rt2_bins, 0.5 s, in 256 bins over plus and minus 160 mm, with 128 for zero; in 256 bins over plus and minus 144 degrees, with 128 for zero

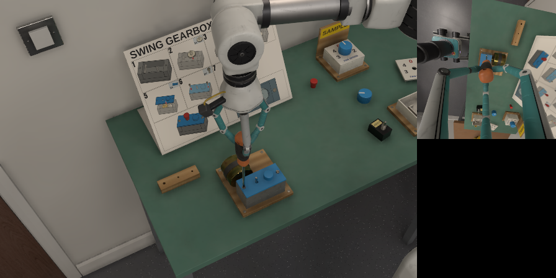R 479 86 243, 0 -3 -100, 93 -37 1, 25, tips 0 -22 198, 17 11 198, -13 5 198. Base. Camera -60 374 1055, 57 -22 -79, -44 -89 -7

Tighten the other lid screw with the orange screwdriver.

0 125 130 128 128 128 72 241 128 128 128 128 128 128 128 128 128 128 128 128
